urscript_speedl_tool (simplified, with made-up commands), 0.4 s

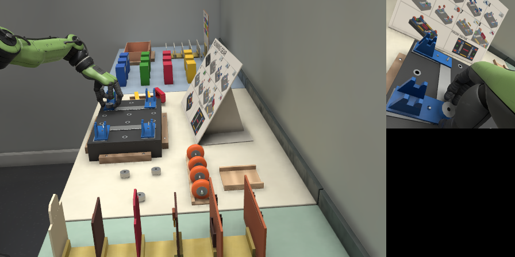R -301 484 1366, 2 100 -1, 97 -3 -24, 32, tips 15 23 124, 24 71 125, 6 71 125, -10 40 66. Base. Camera 566, -1 39 92, 100 3 0

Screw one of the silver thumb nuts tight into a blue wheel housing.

speedl(in_tool([0.004, 0.002, 0.001, 0.00, 0.01, -0.01]), a=5)
rq_move(201)
set_thumb([0.000, 0.016, -0.001])
set_index([-0.001, -0.018, -0.001])
set_middle([0.000, -0.018, 0.000])
set_ring([0.000, 0.000, 0.000])
set_base([0.000, 0.000, 0.000])
